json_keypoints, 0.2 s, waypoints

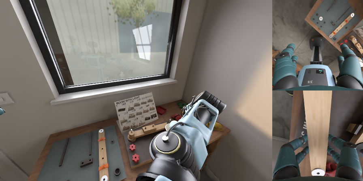R 3 -708 880, 2 7 -100, 91 -41 -1, 43, tips 18 -28 130, 19 31 131, -19 31 131, -19 -28 131. L 447 -22 1402, 0 0 -100, 0 -100 0, 112, tips 19 66 131, 19 -66 131, -19 -66 131, -19 66 131. Base. Camera 94 -87 1524, 41 -80 -44, -89 -46 0
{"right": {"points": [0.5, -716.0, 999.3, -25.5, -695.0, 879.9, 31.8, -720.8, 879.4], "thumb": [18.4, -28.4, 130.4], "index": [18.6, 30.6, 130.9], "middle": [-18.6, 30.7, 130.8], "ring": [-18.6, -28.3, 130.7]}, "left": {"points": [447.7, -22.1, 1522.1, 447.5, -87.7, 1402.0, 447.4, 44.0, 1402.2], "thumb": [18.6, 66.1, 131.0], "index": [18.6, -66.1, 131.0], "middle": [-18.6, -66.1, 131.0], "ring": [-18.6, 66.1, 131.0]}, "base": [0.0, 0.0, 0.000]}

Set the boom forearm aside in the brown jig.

{"right": {"points": [0.1, -716.5, 984.1, -18.9, -697.7, 864.6, 24.8, -717.4, 864.2], "thumb": [18.5, 3.9, 117.1], "index": [18.6, -16.1, 106.2], "middle": [-18.6, -17.1, 106.0], "ring": [-18.6, 16.9, 106.2]}, "left": {"points": [447.5, -21.7, 1522.1, 447.2, -87.3, 1401.9, 447.2, 44.4, 1402.2]}, "base": [0.1, 0.1, 0.001]}
